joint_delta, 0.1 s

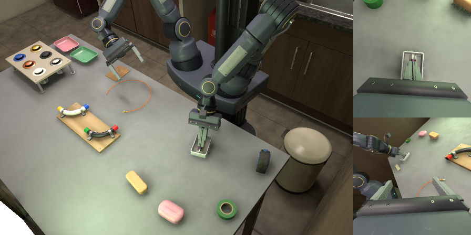R joints 0 14 -10 110 47 67 90, 414 -106 165, 7 86 -50, 85 -31 -43, 110. L joints 24 11 22 130 102 -33 85, 414 300 34, 43 22 -88, 45 -89 0, 1. Torso joints 397. Camera 874 746 901, -41 -52 -75, -73 68 -7

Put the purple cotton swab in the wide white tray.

L501506496504483507510511
